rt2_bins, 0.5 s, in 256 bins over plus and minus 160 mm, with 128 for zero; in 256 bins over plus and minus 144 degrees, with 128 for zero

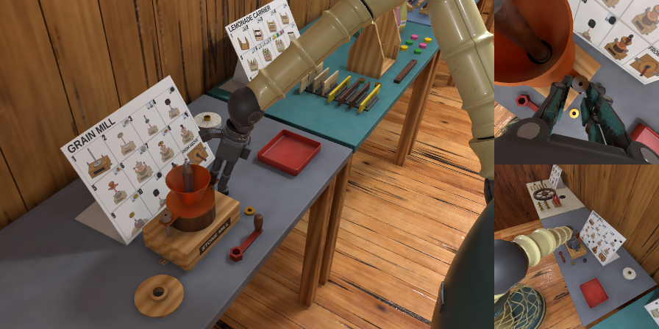R 752 -193 146, 31 4 -95, 13 -99 0, 28. Base. Camera 398 615 903, 25 -73 -63, -95 -33 0

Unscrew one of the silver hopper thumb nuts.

0 130 124 128 128 128 141 254 128 128 128
